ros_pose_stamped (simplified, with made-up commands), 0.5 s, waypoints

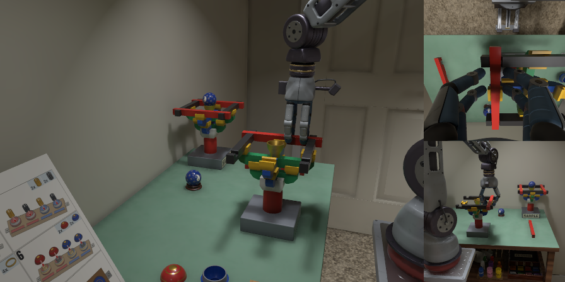R 597 -179 996, 1 0 -100, -3 100 0, 30, tips 18 -23 147, 18 23 146, -18 23 147, -18 -23 146. Base. Camera 494 672 1263, 35 -88 -32, -93 -36 -2
pose: {position: {x: 0.5971, y: -0.1789, z: 0.9957}, orientation: {x: -0.013, y: 1.000, z: 0.002, w: 0.005}}
gripper: {position: 0.0299}
thumb: {thumb_x: 0.0185, thumb_y: -0.0230, thumb_z: 0.1467}
index: {index_x: 0.0184, index_y: 0.0229, index_z: 0.1463}
middle: {middle_x: -0.0184, middle_y: 0.0228, middle_z: 0.1465}
ring: {ring_x: -0.0184, ring_y: -0.0233, ring_z: 0.1461}
base: {forward: 0.0000, left: 0.0000, turn_left: 0.000}

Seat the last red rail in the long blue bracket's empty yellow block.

pose: {position: {x: 0.6052, y: -0.2099, z: 1.0276}, orientation: {x: -0.013, y: 1.000, z: 0.002, w: 0.005}}
gripper: {position: 0.0349}
thumb: {thumb_x: 0.0184, thumb_y: -0.0250, thumb_z: 0.1467}
index: {index_x: 0.0184, index_y: 0.0258, index_z: 0.1463}
middle: {middle_x: -0.0184, middle_y: 0.0258, middle_z: 0.1465}
ring: {ring_x: -0.0184, ring_y: -0.0249, ring_z: 0.1461}
base: {forward: 0.0001, left: 0.0000, turn_left: 0.000}
